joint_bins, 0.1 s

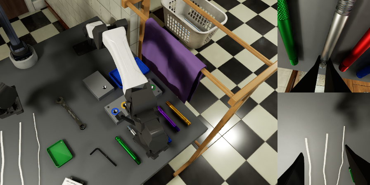R joints 37 9 96 76 91 39, 266 -115 119, 0 -2 -100, 5 100 -2, 75. L joints 8 54 50 53 96 14, 596 230 14, 39 5 -92, -13 99 0, 14. Camera 789 43 799, -43 31 -85, 53 85 4

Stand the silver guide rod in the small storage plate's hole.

128 128 128 128 128 128 255 129 114 156 105 130 127 43
